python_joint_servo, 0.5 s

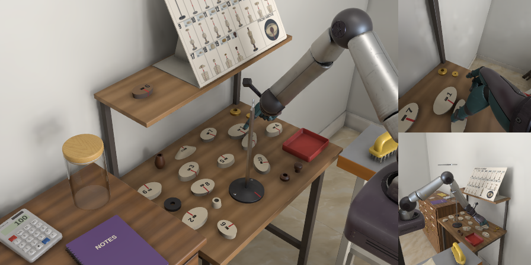R joints 23 59 14 90 70 -34 -8, 662 -199 75, 48 8 -87, 15 -99 -1, 70, tips 15 -11 123, 15 104 124, 7 44 74, -10 40 66, -21 39 60. Torso joints 665. Base. Camera -146 976 1070, 54 -59 -60, -74 -67 0
arm.servo_j([0.395, 1.028, 0.246, 1.570, 1.229, -0.595, -0.144])
arm.gripper.move(0.070)
arm.move_thumb(0.015, -0.011, 0.123)
arm.move_index(0.015, 0.104, 0.124)
arm.move_middle(0.007, 0.044, 0.074)
arm.move_ring(-0.010, 0.040, 0.066)
arm.move_little(-0.021, 0.039, 0.060)
torso.move(0.665)
base.move(0.000, 0.000, 0.000)

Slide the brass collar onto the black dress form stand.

arm.servo_j([0.411, 1.069, 0.237, 1.439, 1.366, -0.549, -0.366])
arm.gripper.move(0.042)
arm.move_thumb(0.015, 0.010, 0.115)
arm.move_index(0.015, 0.084, 0.116)
